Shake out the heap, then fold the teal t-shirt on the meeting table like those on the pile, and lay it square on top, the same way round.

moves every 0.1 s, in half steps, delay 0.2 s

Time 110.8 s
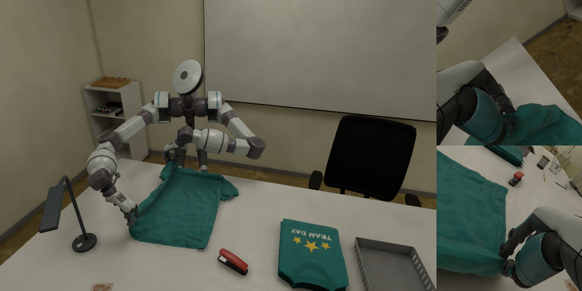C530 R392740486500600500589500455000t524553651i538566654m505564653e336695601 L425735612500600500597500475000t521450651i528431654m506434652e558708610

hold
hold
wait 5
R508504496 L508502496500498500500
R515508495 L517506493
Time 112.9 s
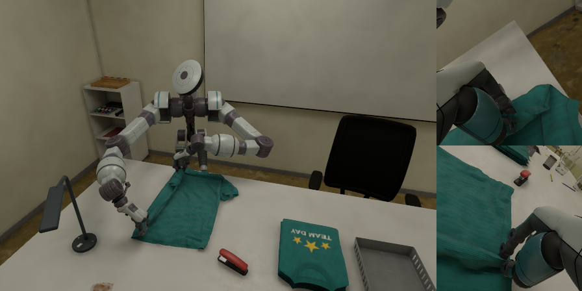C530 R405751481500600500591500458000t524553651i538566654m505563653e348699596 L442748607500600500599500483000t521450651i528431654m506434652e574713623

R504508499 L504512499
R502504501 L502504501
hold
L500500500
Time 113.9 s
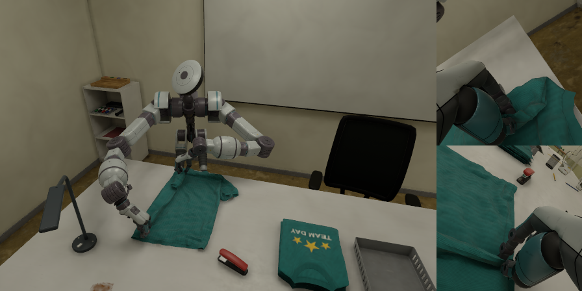C530 R407754481500600500591500459000t524553651i538566654m505563653e350701595 L444752606500600500599500484000t521450651i528431654m506434652e576715626

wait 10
R507506498 L503506499
R511510498 L505512498
L505512498
hold
R498500499
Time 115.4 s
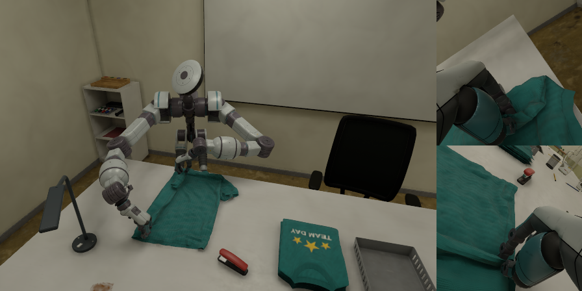C530 R408755481500600500591500459000t524553651i538566654m505563653e351701595 L444753606500600500599500484000t521450651i528431654m506434652e577715627

hold
hold
hold
Rt501523490i491484493m501494497 Lt504476490i501519492m501504498
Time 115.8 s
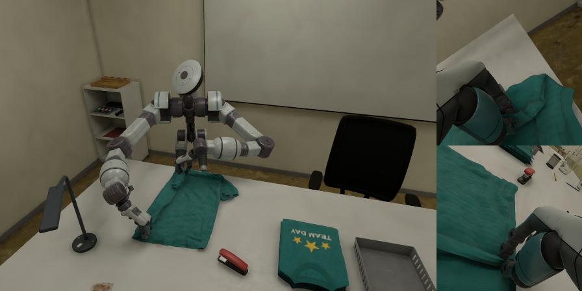C530 R408756481500600500591500459000t524553651i538566654m505564653e351701595 L444754606500600500599500484000t521450651i528431654m506434652e577716627

Rt499506496i492495497m501504499 Lt502492497i501506497m500496501
Rt499486501i495509500m500515501 Lt500510501i501491500m500486502
Rt500479502i498515500m500518501 Lt500517502i500486500m500484502
Rt501478503i498517500m500516501 Lt500519503i501485501m500486502
Rt500488502i499510501m500507501 Lt500511502i500492501m500494501
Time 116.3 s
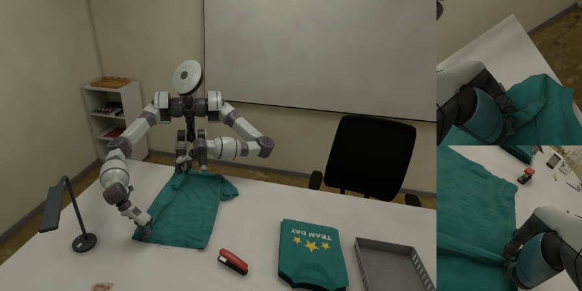C530 R408756481500600500591500459000t520551651i531569654m506570653e351701595 L444754606500600500599500484001t522451651i529429654m506429653e577716627

Rt500497500i499503500 Lt500503500i500498500
Ri500499500m500499500 Li500501500
Rt500501500
hold
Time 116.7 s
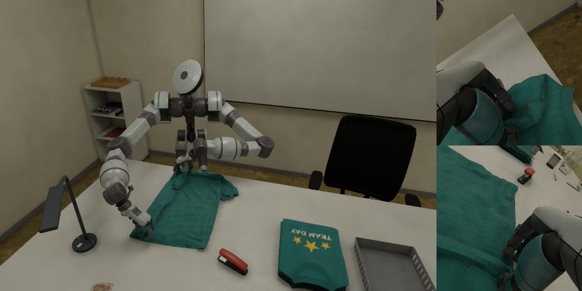C530 R408756481500600500591500459030t522533653i530584654m506583655e351701595 L444754606500600500599500484031t522467653i530416655m506416655e577716627

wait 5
R500486500t500499500i500501500m500501500 L500486500e504484495
R500472500t500498500i500502500m500502500 L500470500t500502500i500498500m500498500e503478492
R500454500 L502450501
R500446500 L502442501
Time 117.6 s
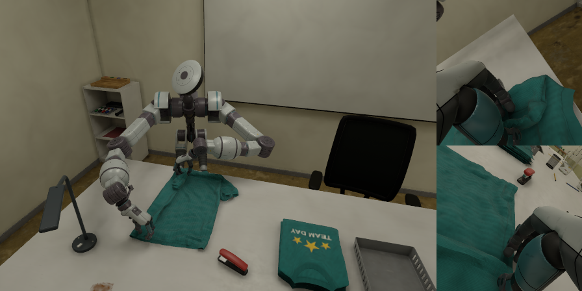C530 R408753481500600500591500459032t521532653i530584654m506584654e351700595 L444751606500600500599500484031t522467653i530416655m506416655e577713626

R500442500t500498500i500502500m500502500 L504444499t500502500i500498500m500498500
R500448500i500501500 L505452498
R499458504501502498500t500498500i500502500m500502500e487476502 L507462498t500502500i500498500m500498500
R498460506501504498500 L508468496t500502500
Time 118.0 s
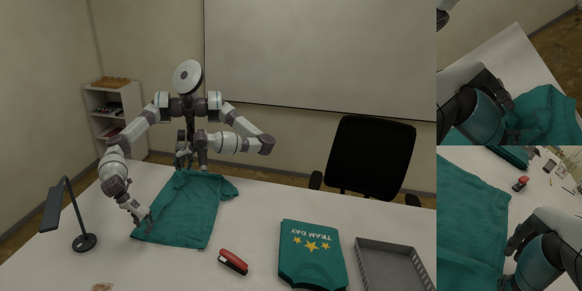C530 R408743481500600500591500459035t521530653i530586654m506586654e350696594 L445741606500600500599500484035t522470653i530414655m506414655e577709625

R493462513500504500500t500498500i500502500m500502500 L511472498t500502500i500498500m500499500
R491464518500504500500m500501500 L515472495m500499500
R488464523500504500500t500498500m500501500 L517476493t500502501m500499500
R486464529500504500500i500501500m500501500 L519478494i500499500m500498500
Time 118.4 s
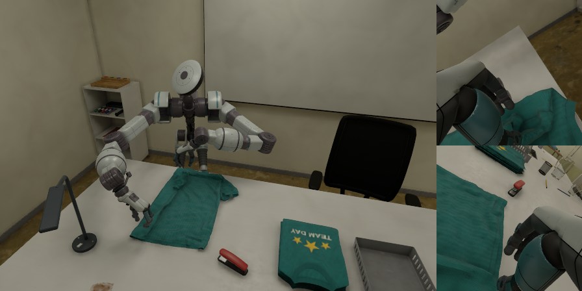C530 R407735483500600500590500457039t521528653i530588654m505588655e347692595 L447734605500600500599500484039t521471653i530412655m506412655e578706624

R483466536t500498500i500501500 L524480493t500502500i500499500e518482510
R479470541501504498500i500501500m500501500 L526478492t500501500e521482514
R477470547501504498500i500502500m500502500 L527480488i500499500m500499500e521482514
R474472550503504499500 L529482489t500501500i500499500e520488516
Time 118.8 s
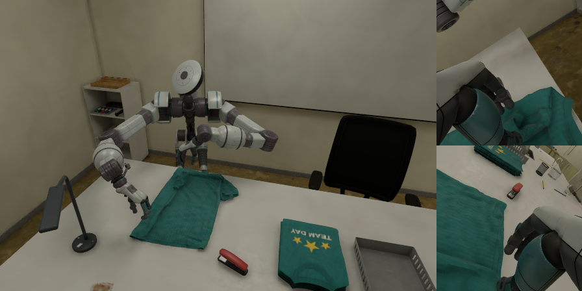C530 R404727490500600499589500454042t521526653i530589655m505589655e335690600 L452729604500600500599500484043t521474653i530411655m506410655e582702627

R472476556502504501500t500498500 L532486488500500500500t500501500i500498500m500499500
R470478560i500501500 L534486489i500499500
R468480565501504498500i500501500m500501500 L538490488t500502500i500499500m500498500
R468482567e438496550 L540490489t500501500m500499500
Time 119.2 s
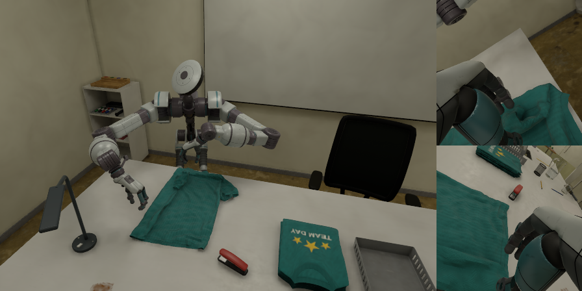C530 R399722500499600499587500451045t521525653i530591655m505591655e326689606 L458726602500600500599500484045t521475653i530409655m506409655e585700629

R464488572503504499500t501499500i500501500m500502500e436492556 L543492488t500502500i500498500m500498500
R463492574i500501500e439494557 L541494485t500501500i500499500m500499500
R469494563503502499500t500498500i500501500e450498550 L534496487i500499500
R477498547503502499500t500499500 L527498490
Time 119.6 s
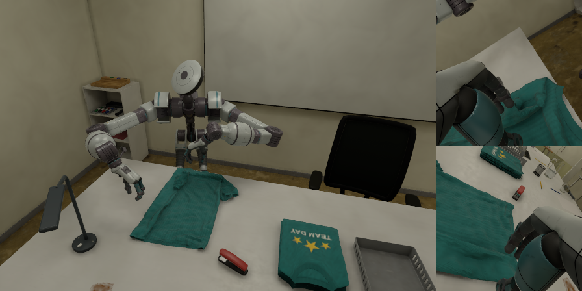C530 R392719514500600499586500449047t521524653i530592655m505592655e312689617 L466724599500600500599500484048t521476653i530408655m506408655e590699634

R488502523 L515500495
R495502507
hold
hold
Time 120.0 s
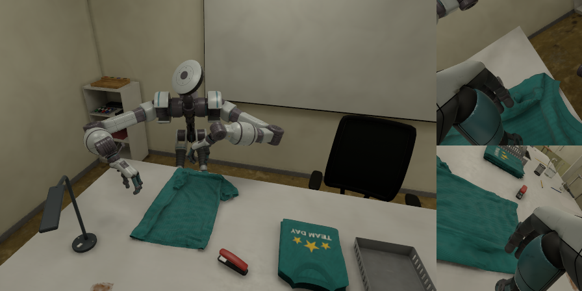C530 R387718523500600500585500448049t521523653i530593655m505593655e304688625 L471724597500600500599500484049t521476653i530408655m506407655e593699638

hold
B500502499
B500504497
B500507494
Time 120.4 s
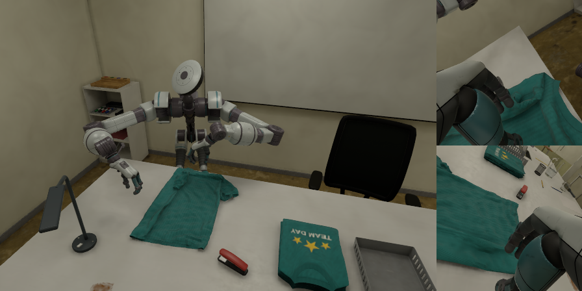C530 R387719523500600500586500448049t521523653i530593655m505593655e304688625 L471724597500600500599500484049t521476653i530407655m506407655e593699638

B500510492
B500513490
B500516487
B500519485
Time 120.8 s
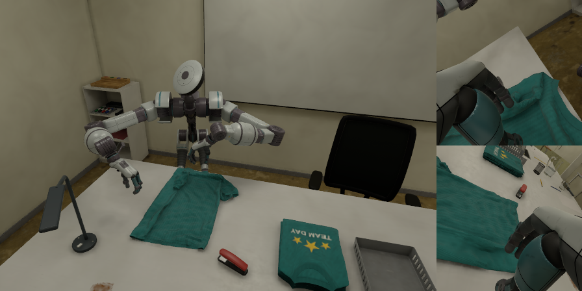C530 R387719524500600500585500447049t521523653i530593655m505593655e305689627 L471724597500600500598500483049t521476653i530407655m506407655e594699636

B500521483
B500523481
B500526479
B500529477
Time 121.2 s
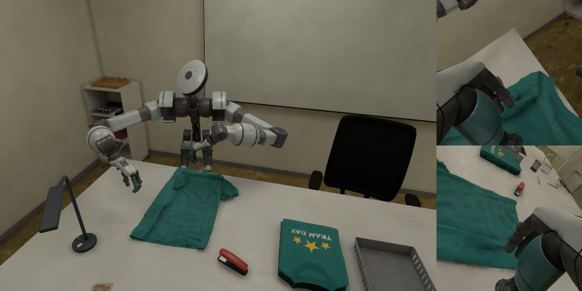C530 R385719527500600500582500442049t521523653i530593655m505593655e310689636 L474724596500600500597500478049t521476653i530407655m506407655e598699628

B500531475
B500532474
B500534472
B500536471
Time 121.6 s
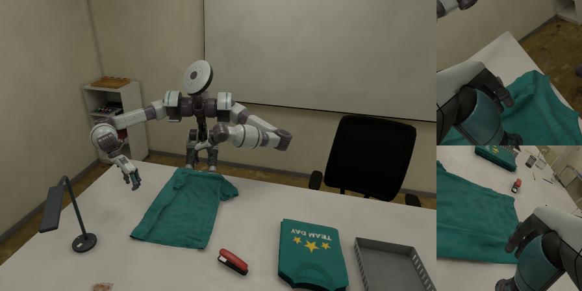C530 R384719532500600500578500437049t521523653i530593655m505593655e314689643 L476724595500600500596500472049t521476653i530407655m506407655e602699621

B501537469
B501538469
B501539468
B500541467
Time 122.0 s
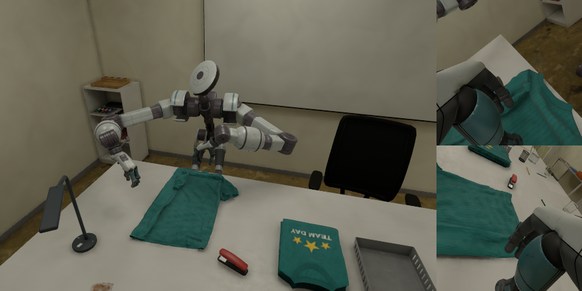C530 R382718539500600500572500431049t521523653i530593655m505593655e322689655 L480724594500600500593500464049t521476653i530407655m506407655e607699609

B500541467
B500542467
B501542466
B501542466
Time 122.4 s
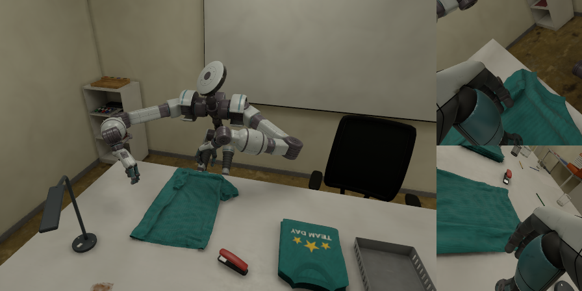C530 R381718547500600500565500424049t521523653i530593655m505593655e335689670 L484724591500600500589500454049t521476653i530407655m506407655e612699591

B501541466
B501541467
B501541467
B500540468
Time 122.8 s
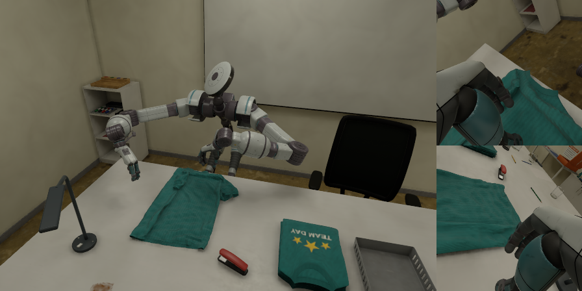C530 R380719553500600500558500418049t521523653i530593655m505593655e343689679 L487724589500600500584500446049t521476653i530407655m506407655e614699579

B500538468
B500537470
B501536471
B501535472
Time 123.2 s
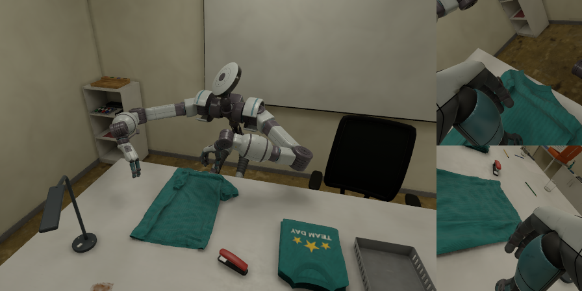C530 R381719562500600500549500413049t521523653i530593655m505593655e359688692 L490724586500600500578500438049t521476653i530407655m506407655e616699561

B500533473
B500531475
B500528477
B500526479
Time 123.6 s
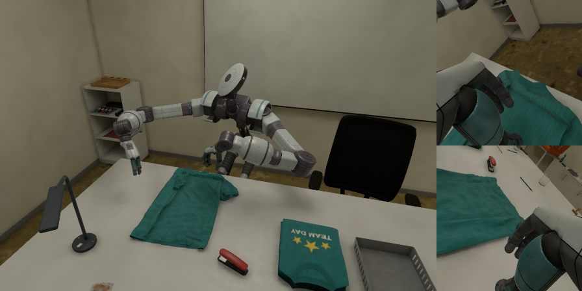C530 R382719567500600500542500409049t521523653i530593655m505593655e370689699 L492724583500600500573500432049t521476653i530407655m506407655e616699549

B500524481
B500521483
B500518485
B500516487
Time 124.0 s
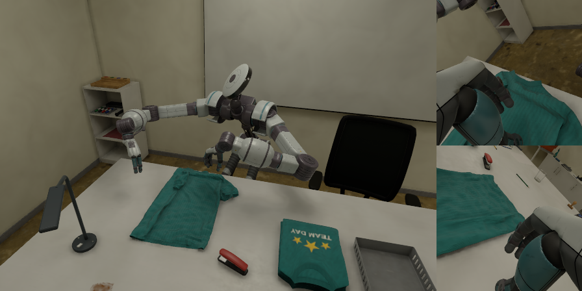C530 R382719571500600500537500407049t521523653i530593655m505593655e376689703 L494724581500600500570500428049t521476653i530407655m506407655e616699542

B500513489
B500510491
B500507494
B500505497
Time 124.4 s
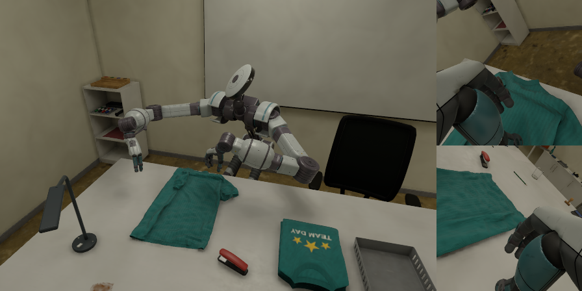C530 R383719574500600500534500406049t521523653i530593655m505593655e382689706 L495724580500600500567500426049t521476653i530407655m506407655e615699536

hold
hold
hold
hold
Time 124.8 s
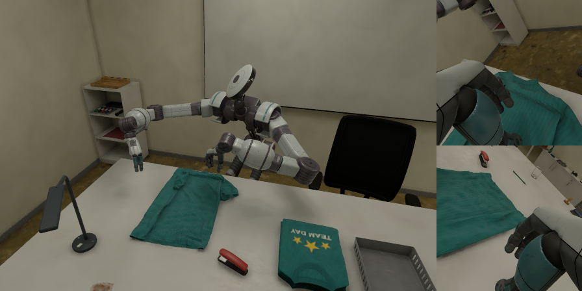C530 R383719574500600500533500406049t521523653i530593655m505593655e384689707 L495724580500600500567500425049t521476653i530407655m506407655e615699534

R506502506500496500500 L503500480500494500500
R513506511500490500500 L508498454500486500500t500501500i500499500m500499500
R523510519500484500500 L513498426500478500500
R530512523500480500500t500501500i500499500m500499500 L516498406500472500500
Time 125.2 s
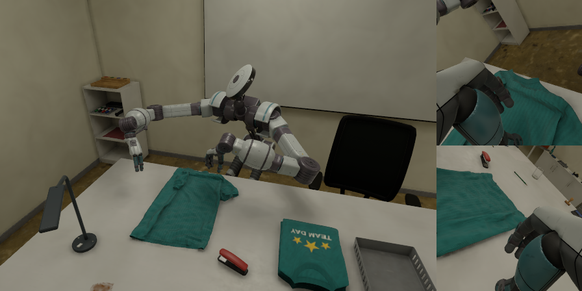C530 R384719575500600500535500406049t521523653i530593655m505593655e384689707 L495724577500600500569500427049t521476653i530407655m506407655e616698534

R530516528500480500500 L518498396500468500500
R529516527500478500500 L518496396500468500500t501501500e547484512
R529514527500478500500 L517496398500468500500e543482511
R531514526501478498500t500501500 L518496396497468501500
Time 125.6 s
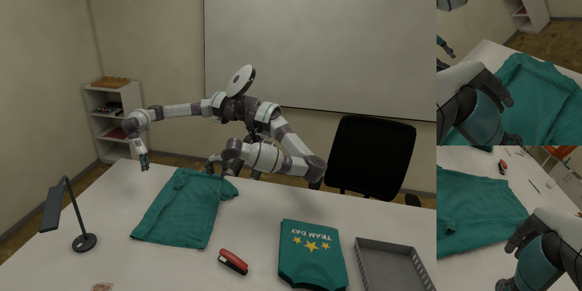C530 R389722580500600500548500412048t521524653i530592655m505592655e384691710 L499723558500600500582500443050t521477653i530407655m506406655e625697536

R531516526501478498500m500499500 L518498394497468501500
R531514526501478498500e501502515 L516496395498468499500t500501500i500499500m500499500
R530514528502478501500i500499500 L516498395498468499500
R530514528502478501500 L517496398498470499500
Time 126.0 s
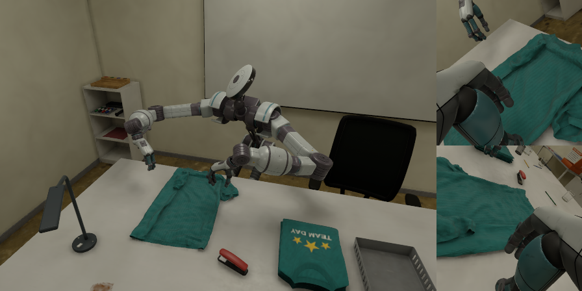C530 R397725587500600499563499422046t522525653i530592655m505591655e384693714 L503723533500600500594500465051t522478653i530406655m506406655e634694539

R531516526501478498500 L517498398497470501500
R531516526501480498500 L517498398497468501500e508492503
R529516527500480500500t500501500i500499500m500499500 L516498395498468499500e503486499
R530514528500478500500 L516496395498468499500
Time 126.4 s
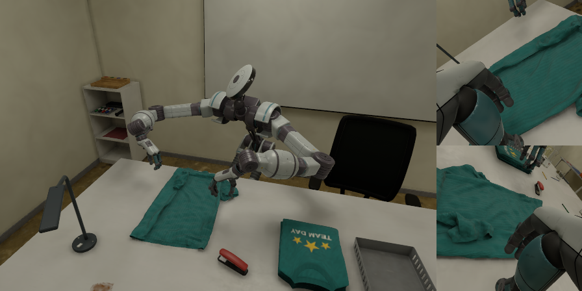C530 R402728592500600500573500431046t522525653i530591655m505591655e384693716 L506722515500600500599500484052t521478653i530406655m506405655e635693539

R530514528503478499500t500504500i500498500m500499500 L516496395497468501500
R531514526503478499500t500501500i500499500 L515496397497468501500t500501500i500499500m500499500
R531514526500478500500 L517496398498468499500
R529514525500478500500e501500509 L516498402498470499500
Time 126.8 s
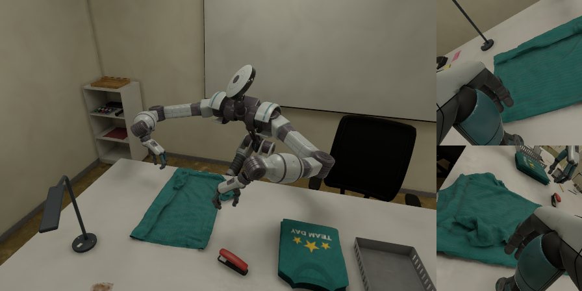C530 R409731598500600500584500445042t522527653i530589655m505590655e385695719 L510722490500600501599500510053t521478653i530406655m506405655e634692539

R524510521501482498500 L512496417497474501500
R516508514501488498500 L509498439497482501500
R510506508 L503500467498490499500
hold
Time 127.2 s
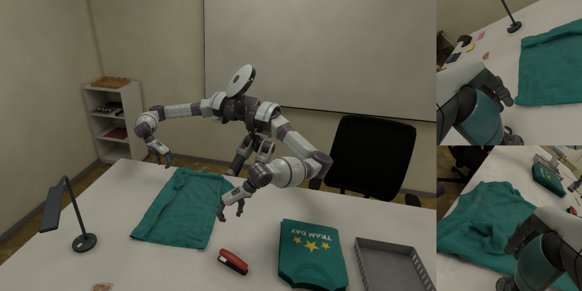C530 R414733602500600500590500456043t522526653i530589655m505590655e385695720 L513721474500600501596500527054t521479653i530405655m506405655e632691538

hold
hold
R500500500
hold
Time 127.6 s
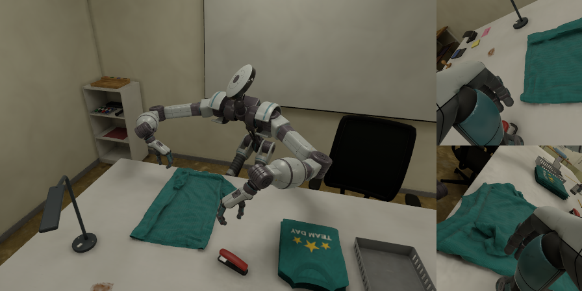C530 R415734603500600500590500457043t522526653i530589655m505590655e385696720 L513721471500600500596500530054t521479653i530405655m506405655e630691537

R507502498500496500500t500501500m500499500
R518506496500494500500
R535514491500490500500i500499500
R546522489502486501500t500505499i500497499m500498499
R551528486502482501500t500501500i499500500m500499500
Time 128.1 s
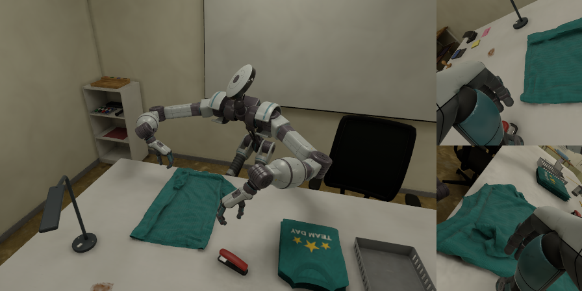C530 R416734603500600500591500459042t522527653i530589655m505589655e385696719 L513721472500600500596500529054t521479653i530405655m506405655e630691537

R549532488500482500500t500504500i500498500m500498500
R544538488500482500500t499500500i500501500m500500501e502514471
R540542489500484500500t500501500i500499500m500499500
R531546492500486500500t500499500
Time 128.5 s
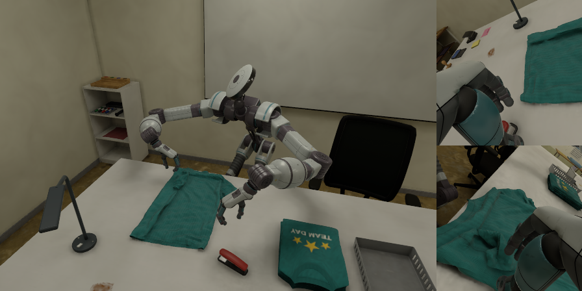C530 R426739600500600500595500469038t522529653i529588654m506588654e385700713 L513721471500600500596500529054t521479653i530405655m506405655e630691537

R521552495500488500500
R512550496t500499500
R505542498
R502526501
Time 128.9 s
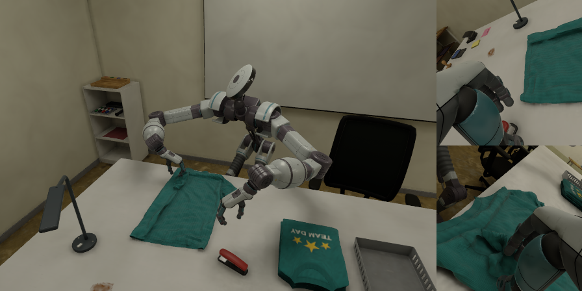C530 R433750598500600500598500480037t521530653i529587654m506587654e386705707 L513721471500600500596500529054t521479653i530405655m506405655e630691537

R500512500
R500502500
hold
hold
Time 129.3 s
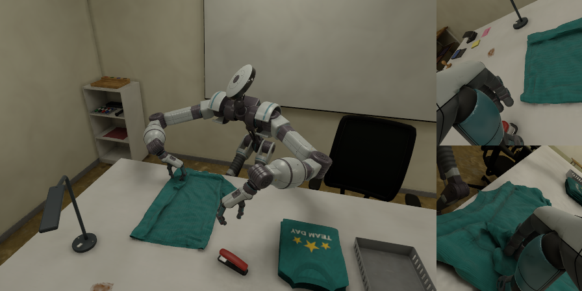C530 R434755598500600500598500480037t521529653i529587654m506587654e387707708 L513721472500600500596500529054t521479653i530405655m506405655e630691537

R500502500t500502500i500498500m500497500
R497504501t500503500i500499500m500499500
Rt501510498i500494499m500497499
Rt500501500i500499500m500499500
Rt500502500i500499500m500498500
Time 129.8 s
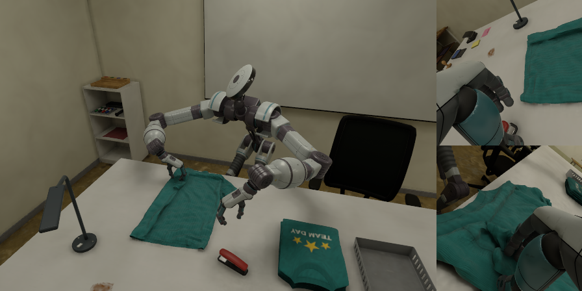C530 R433756598500600500598500480034t522531653i529586654m506586654e387707708 L513721471500600500596500529054t521479653i530405655m506405655e630691537

Rt500505500i500497500m500497500
Rt500498500i500501500m500500501
Rm500501500
Rt499498501i500501501m500500501
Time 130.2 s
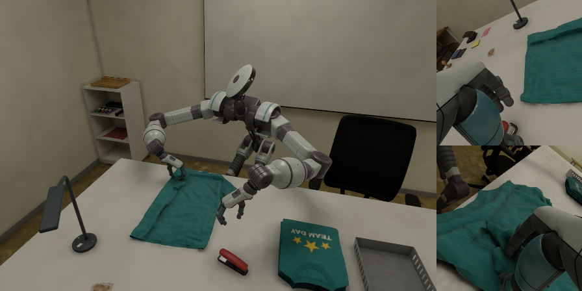C530 R433756598500600500598500480027t522535653i529583654m506583654e387707708 L513721471500600500596500529054t521479653i530405655m506405655e630691537

Rt500503501i500497501m500495500
hold
Rt500505500i500494500m500494500
Rt500505500i500493500m500494500
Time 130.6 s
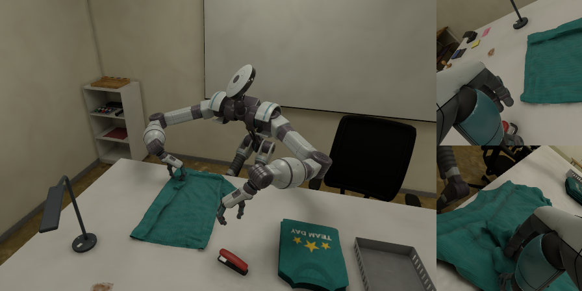C530 R433756598500600500598500480026t522535654i529582655m506581655e387707708 L513721471500600500596500529054t521479653i530405655m506405655e630691537

Rt500505500i500493500m500494500
Rt500505500i500493500m500494500
Rt499505500i500493500m500494500
Rt499505500i500493500m500494500
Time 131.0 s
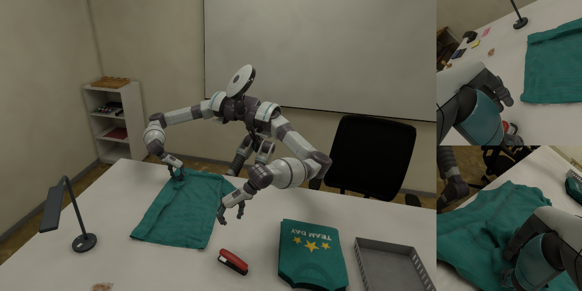C530 R433756598500600500598500480014t522540654i529576655m506575655e387707708 L513721471500600500596500529054t521479653i530405655m506405655e630691537

Rt500505499i500493499m500494499
Rt500506499i500492499m500494499
Rt500505500i500493499m500494500
Rm500495500
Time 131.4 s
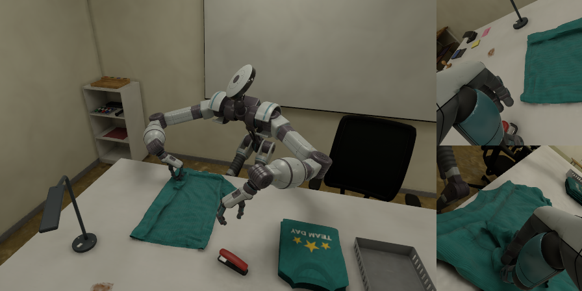C530 R433756598500600500598500480001t521546653i529567655m506567655e387707708 L513721472500600500596500529054t521479653i530405655m506405655e630691537

Rt500505500
Rt500508499
Rt502513496i500491497m501496498
Rt503524490i499483493m501492496
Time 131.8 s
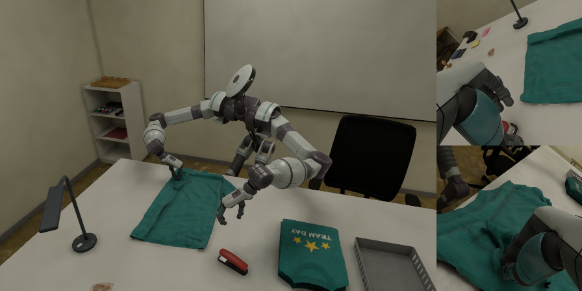C530 R433756598500600500598500480000t521548654i530563655m506561655e387707708 L513721472500600500596500529054t521479653i530405655m506405655e630691537

Rt505535484i498476489m501489494
Rt506534484i499476489
hold
Ri498477489m502491495
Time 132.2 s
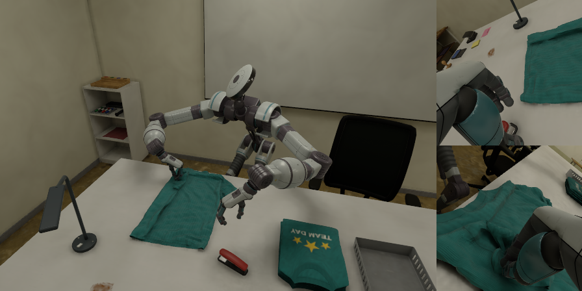C530 R433756598500600500598500480000t519552653i529562655m506559654e387707708 L513721471500600500596500529054t521479653i530405655m506405655e630691537

hold
hold
hold
hold
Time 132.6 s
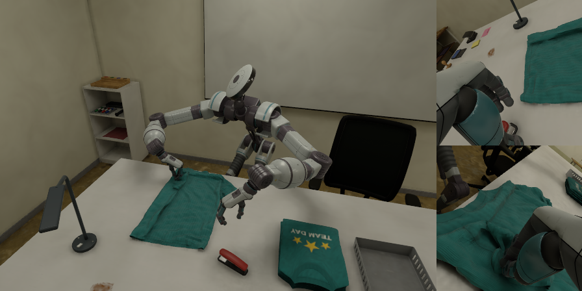C530 R433756598500600500598500480000t520552653i530561654m507559654e387707708 L513721471500600500596500529054t521479653i530405655m506405655e630691537

hold
hold
hold
R500498500
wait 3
R503488499
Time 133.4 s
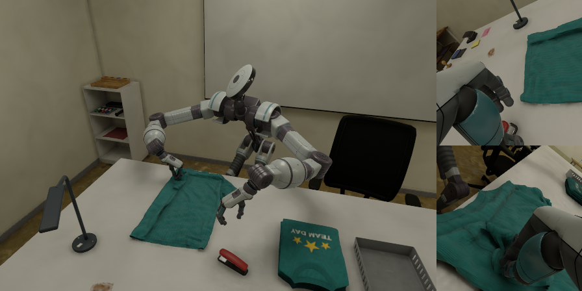C530 R433755598500600500598500480000t520552653i530561654m507559654e387707708 L513721472500600500596500529054t521479653i530405655m506405655e630691537

R504478499
R506472500500502500500e496484501
R508474501500504500500
R511472498500504500500
R513476498500504500500
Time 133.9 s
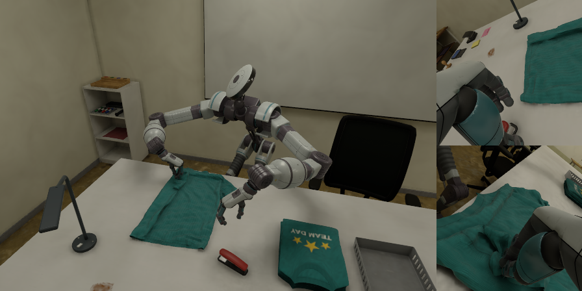C530 R434752598500600500598500480000t520552653i530561654m507559654e386705708 L513721471500600500596500529054t521479653i530405655m506405655e630691537

R516478497500504500500
R518480498499504497500t501500500i500501500m499505501
R511486498i500503500
R504494499500500500500t501500500
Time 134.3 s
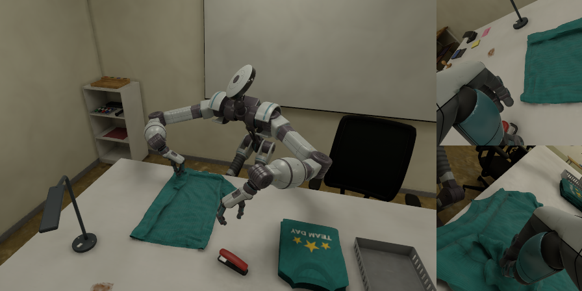C530 R437747598499600500597501477000t520552653i530561654m507559654e386704707 L513721471500600500596500529054t521479653i530405655m506405655e630691537

Rt501503499i499498499m500502500
Rt502509497i499493497m500498498
Rt502507498i499494498m500498499
Rt502504499i500496499m500499500
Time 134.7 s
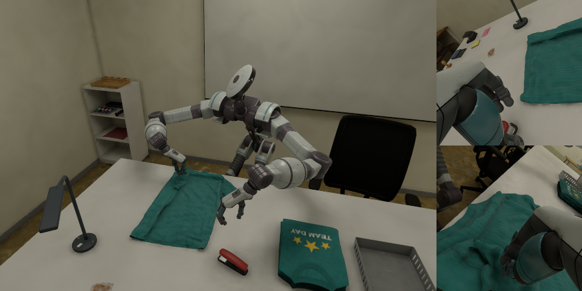C530 R438745598500600500597500476000t520552653i530565655m506564654e386703707 L513721472500600500596500529054t521479653i530405655m506405655e630691537

Rt501500500i500499500m500500501
hold
Rt501500500i500499500
hold
Ri500499499
Rt501500499m500501499
hold
Rt501502499i500498499m500500499
